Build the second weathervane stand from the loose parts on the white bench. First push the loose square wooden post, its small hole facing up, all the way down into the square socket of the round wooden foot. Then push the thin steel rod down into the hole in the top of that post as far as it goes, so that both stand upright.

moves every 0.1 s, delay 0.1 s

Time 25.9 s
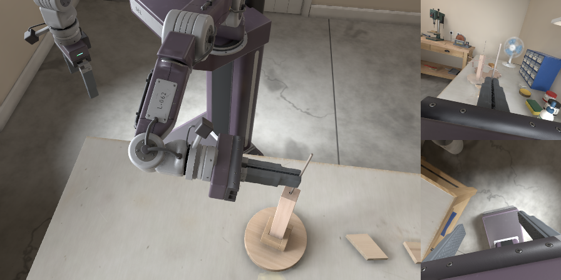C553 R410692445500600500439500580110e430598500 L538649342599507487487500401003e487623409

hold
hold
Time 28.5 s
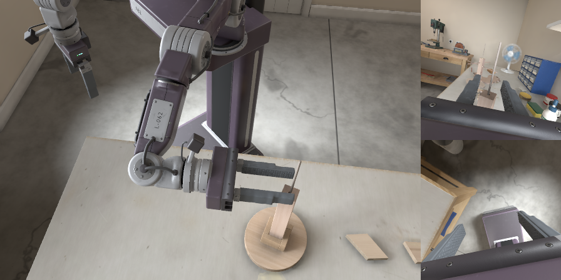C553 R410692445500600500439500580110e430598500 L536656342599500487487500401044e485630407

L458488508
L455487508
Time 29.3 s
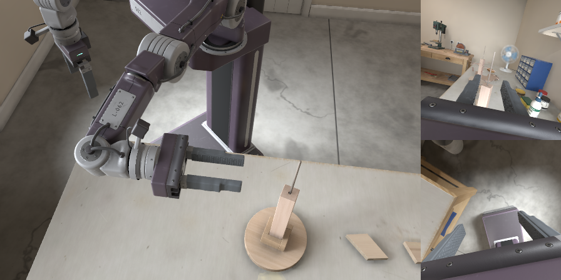C553 R410692445500600500439500580110e431598500 L513650345599501487487500401044e473638410

hold
hold
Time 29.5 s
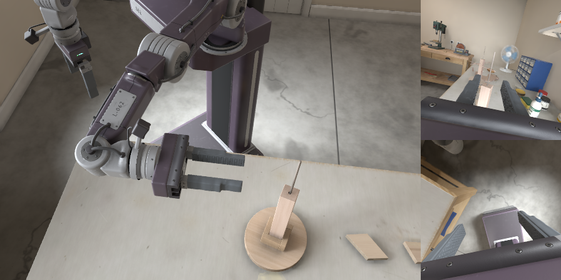C553 R410692445500600500439500580110e430598500 L513650345599501487487500401044e473638410

hold
hold
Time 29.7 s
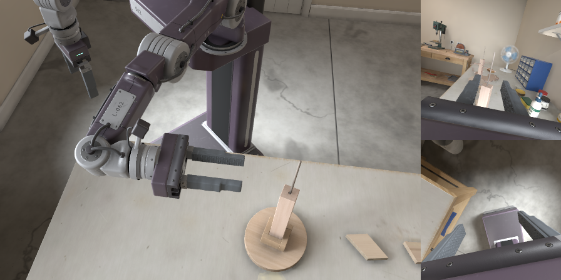C553 R410692445500600500439500580110e430598500 L513650345599500487487500401044e473638410

hold
hold
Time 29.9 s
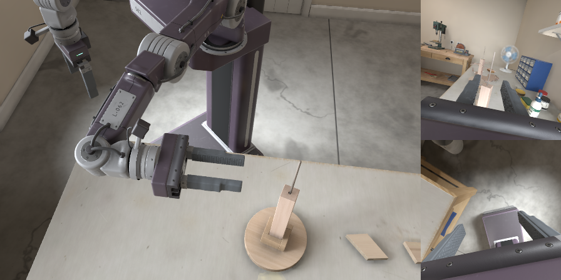C553 R410692445500600500439500580110e430598500 L513650345599500487487500401044e473638410

hold
hold
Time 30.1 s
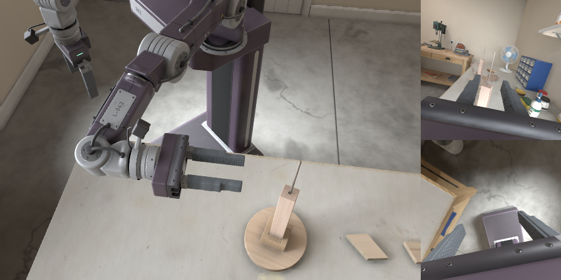C553 R410692445500600500439500580110e430598500 L513650345599500487487500401044e473638410

hold
hold
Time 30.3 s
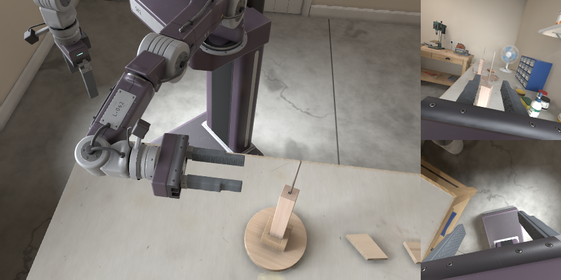C553 R410692445500600500439500580110e430598500 L513650345599500487487500401044e473638410

done
